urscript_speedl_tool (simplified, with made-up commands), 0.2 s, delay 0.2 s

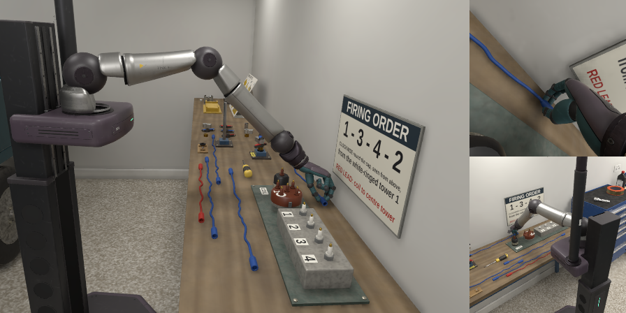R 313 507 1094, 15 95 -26, 98 -12 14, 11, tips 14 43 123, 23 69 125, 7 68 125, -10 41 57, -22 41 52. Base. Camera 1329, 1 32 95, 100 -5 0

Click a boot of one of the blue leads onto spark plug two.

speedl(in_tool([-0.074, -0.006, -0.126, -0.28, 0.54, 0.24]), a=5)
rq_move(255)
set_thumb([-0.002, -0.012, 0.008])
set_index([0.000, 0.008, 0.000])
set_middle([0.000, 0.007, 0.000])
set_ring([0.002, 0.007, -0.005])
set_little([0.000, 0.000, 0.000])
set_base([0.000, 0.000, 0.00])
